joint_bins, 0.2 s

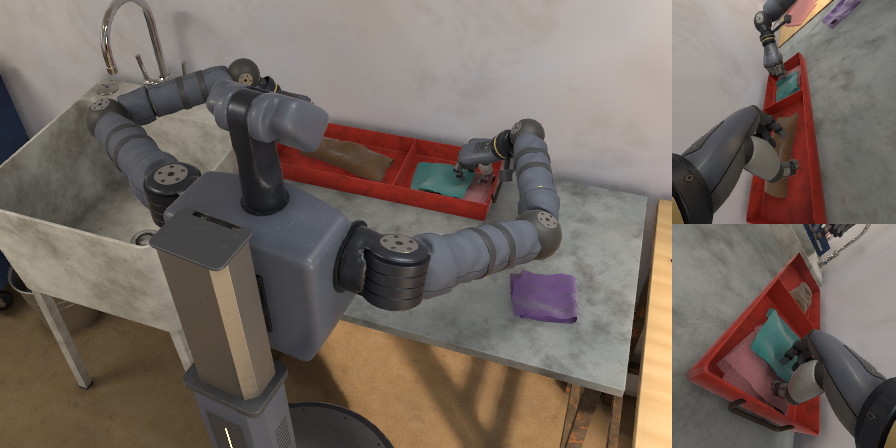R joints 70 33 -67 60 108 -68 -84, 657 -156 37, 25 11 -96, -12 99 9, 17, tips 15 24 124, 15 68 125, 6 44 74, -10 40 66, -22 40 59. L joints 88 68 -82 114 101 -55 -21, 497 212 152, 12 -4 -99, -46 89 -9, 24, tips 15 -20 124, 15 -74 125, 6 -43 74, -10 -40 66, -21 -39 59. Torso joints 606. Base. Camera -631 -555 1141, 62 38 -68, 48 -88 -6

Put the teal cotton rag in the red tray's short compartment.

129 128 127 129 126 128 130 46 128 128 128 128 128 128 128 128 128 128 128 128 128 128 128 128 128 128 128 128 128 128 64 128 128 128 128 128 128 128 128 128 128 128 128 128 128 128 128 128 128 128
